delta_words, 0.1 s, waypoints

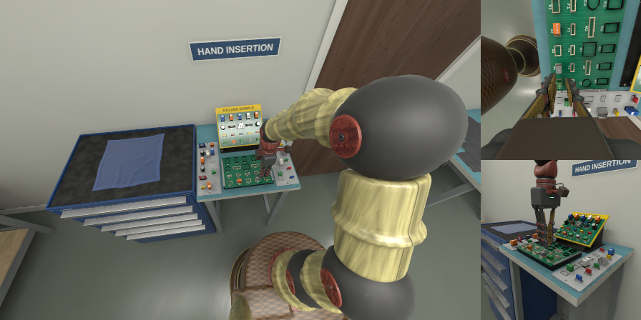R 108 725 415, -1 100 0, -14 -1 99, 21. Camera 818, 0 83 55, 100 0 0

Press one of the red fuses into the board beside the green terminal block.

R right 118 down 1 away 51 tipaway 0 close 3
